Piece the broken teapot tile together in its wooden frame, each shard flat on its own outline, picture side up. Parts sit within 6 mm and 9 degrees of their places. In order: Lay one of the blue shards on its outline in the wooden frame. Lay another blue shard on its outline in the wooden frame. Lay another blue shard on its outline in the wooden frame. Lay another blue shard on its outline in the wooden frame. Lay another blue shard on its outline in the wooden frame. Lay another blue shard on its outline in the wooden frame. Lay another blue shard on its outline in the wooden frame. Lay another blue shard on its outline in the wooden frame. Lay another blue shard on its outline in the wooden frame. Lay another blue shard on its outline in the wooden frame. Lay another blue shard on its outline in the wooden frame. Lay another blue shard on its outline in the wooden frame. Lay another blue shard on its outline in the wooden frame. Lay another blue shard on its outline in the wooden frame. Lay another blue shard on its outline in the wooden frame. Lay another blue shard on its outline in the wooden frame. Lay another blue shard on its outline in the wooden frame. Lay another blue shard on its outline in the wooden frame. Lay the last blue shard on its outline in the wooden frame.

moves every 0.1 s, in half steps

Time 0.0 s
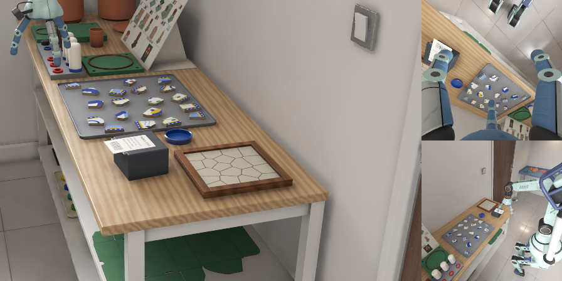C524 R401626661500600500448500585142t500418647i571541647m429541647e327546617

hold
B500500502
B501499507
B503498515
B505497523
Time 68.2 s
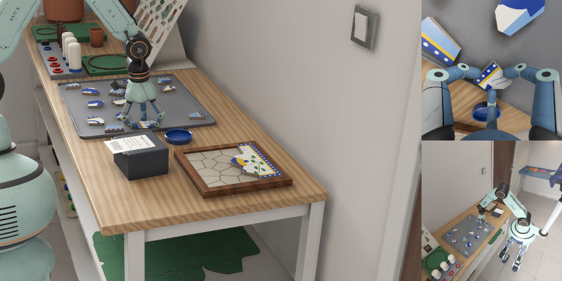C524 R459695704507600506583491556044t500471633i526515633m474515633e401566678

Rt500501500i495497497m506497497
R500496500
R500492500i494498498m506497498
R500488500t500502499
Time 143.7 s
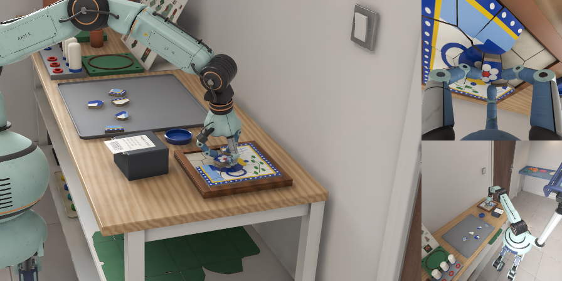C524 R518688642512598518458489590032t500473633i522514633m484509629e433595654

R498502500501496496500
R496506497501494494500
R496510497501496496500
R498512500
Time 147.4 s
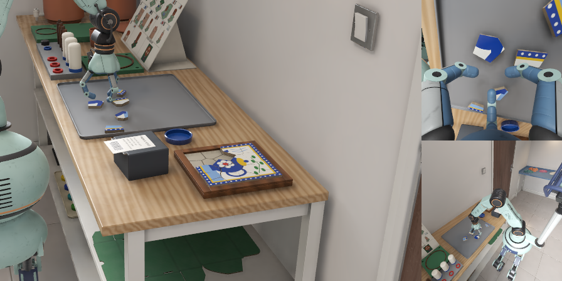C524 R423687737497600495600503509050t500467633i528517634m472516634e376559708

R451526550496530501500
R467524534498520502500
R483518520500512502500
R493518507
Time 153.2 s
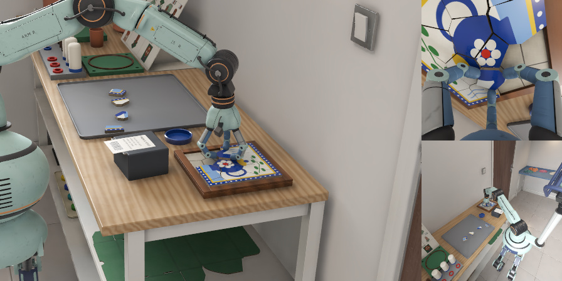C524 R518691650507600503422504563045t500470633i525514632m472516633e434596663

R500504500
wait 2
Rt500501500i497499499m503499499
R500498500t500499500i499500500m501500500
R500496500t500498500i502501500m498501503
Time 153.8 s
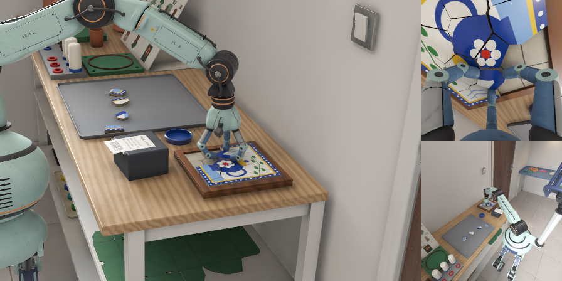C524 R518691650507600503422504563045t500469633i525514633m472516633e434596663

R500494500t500497500i503502501m497502504
R500490500t500497501m498501503
R498486502m501500499
R491484509500504500500i501501501
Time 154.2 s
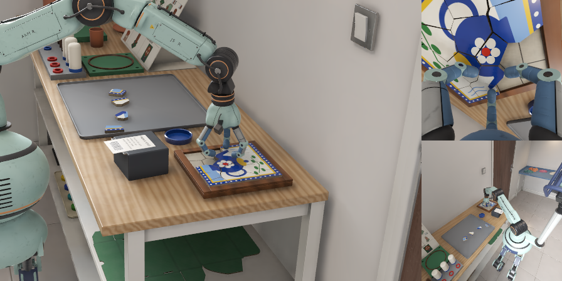C524 R517689650507600503422504563051t500466634i528516633m471517636e433595663

R481484518502508500500t500500501m501499498
R463486535502514500500m500500499
R443486551504522503500
R425490567505530505500
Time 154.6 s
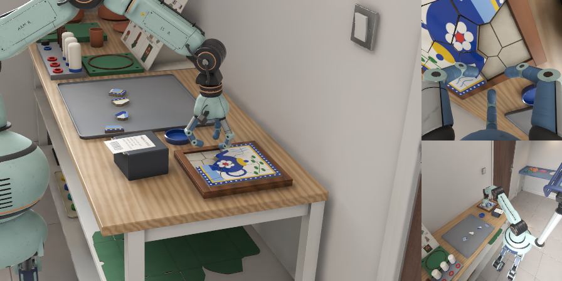C524 R508686659507600504432502573050t500466635i528517634m471516634e428586668

R413494579505536505500
R406498584505538505500
R404498586505538505500
R408500583505536507500
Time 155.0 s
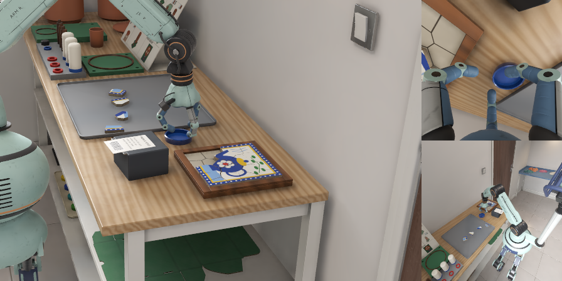C524 R487685678506600506455497589050t500466635i528517634m471517634e415572679

R406500584505538507500
R408500585505536507500
R406500584507536507500
R408500583507538507500
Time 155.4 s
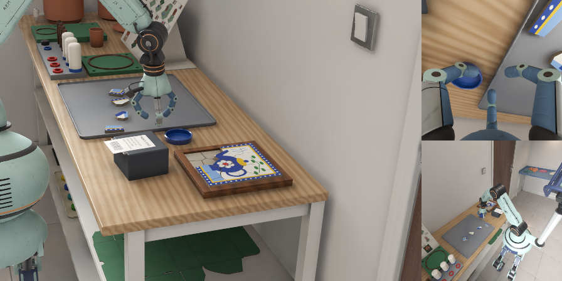C524 R467685696504600509482492598050t500466635i528517634m471517634e402564689

R408502585505538507500
R408506585505536507500
R413512577505534507500
R429520565505528507500
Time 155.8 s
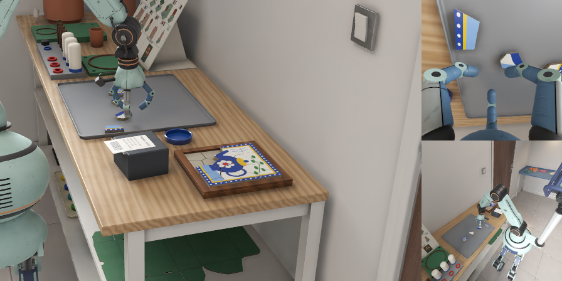C524 R447687714503599511510489599050t500466635i528517634m471517634e389559697

R449526550503520504500
R467524532503514504500
R482516516502508502500
R493508507
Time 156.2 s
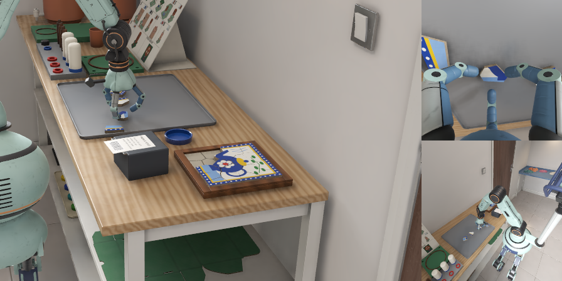C524 R440691720502599512519488597050t500466635i528517634m471517634e386560701

R498504502
hold
hold
R500502500t500504498i497498499m503498499
R500504500t500501500i499499500m501499500
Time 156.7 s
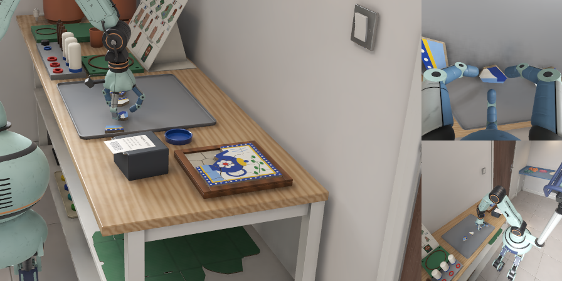C524 R440692720502599512519488597050t500467634i528516634m472516634e387560702

R500510500t500504499i497498499m503498499
R500516500t500499500i501500500m499500500
R500514500
R500508500i498499499m502499499
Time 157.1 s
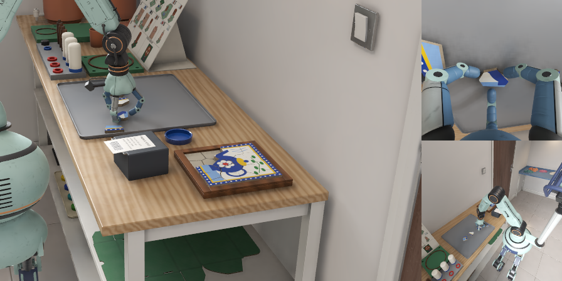C524 R440694720502599512519488597046t500469634i527515633m473515634e388561702

R500504500
hold
Rt500501499
hold
Ri499499499m502499499
Rt500504500i496498500m504498500
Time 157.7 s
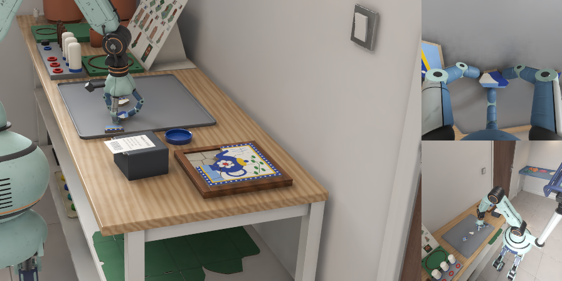C524 R440695720502599512519488597042t500469633i524514632m476514632e389562703

Rt500511500m504498500
Ri496498501m504498501
Rt500505500i496498500m504498500
Rt500498499i498498499m502498499
Rt500500497i495496496m505496496
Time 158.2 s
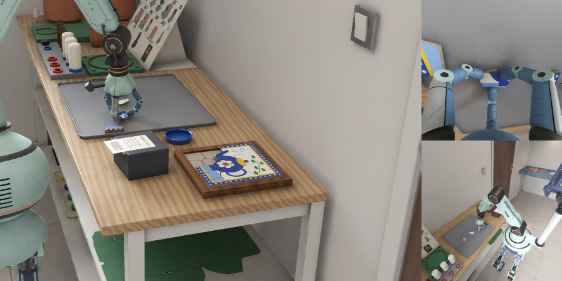C524 R440695720502599512519488597034t500475633i522513633m478513633e389562702

Rt500502497i494496496m506496496
R500500500i495498497m505498497
R500496500t500503499
R500494500
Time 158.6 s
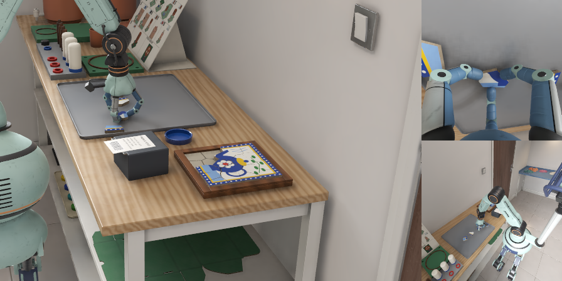C524 R440695720502599512519488597034t500474632i522512632m478512632e389561702

R500492500
R502490498
R507484493500506502500
R512478487500516502500
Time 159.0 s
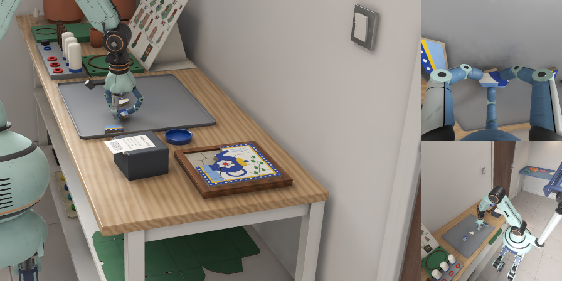C524 R441692719502599512521488597034t500475632i522512632m478512632e388560701

R524474473497532504500
R538472459497548506500
R552478444495564507500
R561486436495578507500
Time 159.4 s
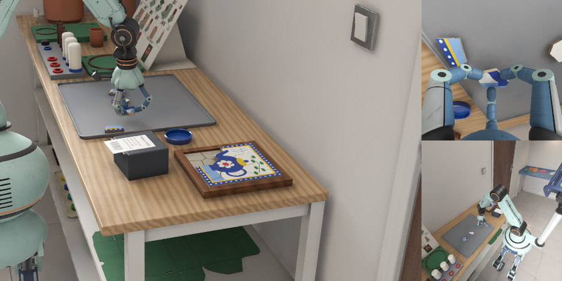C524 R449687711502600509553491584034t500475632i522512632m478512632e389559697

R566494430495584507500
R564498430493582507500
R564500430493584505500
R564500432494584503500
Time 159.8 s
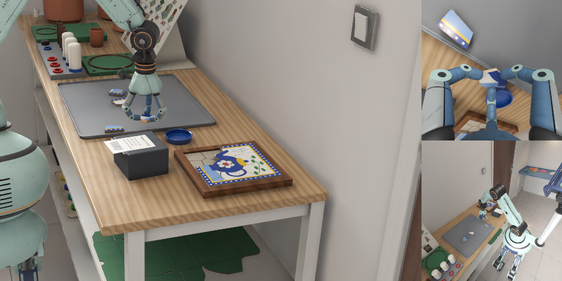C524 R461686697500600505590498544034t500475632i522512632m478512632e399563691

R566500430494584501500
R566500430492582501500
R566500430492584501500t500502500i494499497m506499497
R564500432492584499500
